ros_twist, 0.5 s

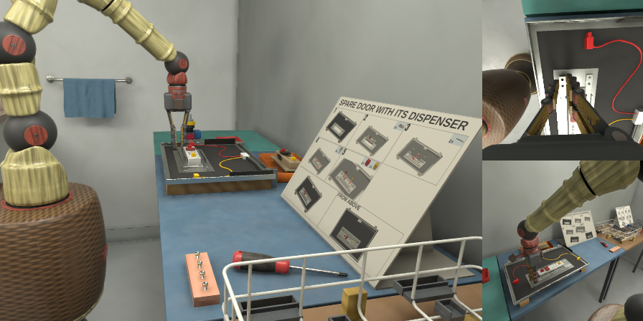R 427 245 33, 1 1 -100, 100 8 1, 15. Camera 431 -1037 301, 17 95 -25, 99 -17 2

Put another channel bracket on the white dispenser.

twist: {linear: {x: 0.001, y: 0.000, z: -0.020}, angular: {x: 0.00, y: 0.00, z: 0.00}}
gripper: {position: 0.000}
